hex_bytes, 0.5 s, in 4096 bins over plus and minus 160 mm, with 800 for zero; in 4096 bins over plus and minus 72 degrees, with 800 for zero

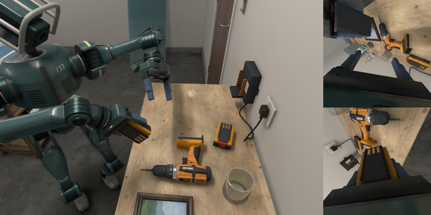R -107 502 486, 60 71 38, -75 66 -4, 72. L -19 444 577, 16 66 -74, 62 51 59, 89. Camera 695, -2 65 76, 100 3 0

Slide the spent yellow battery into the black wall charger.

8527B77B67AF7D18486FC8AC73D7C684F791A2C319
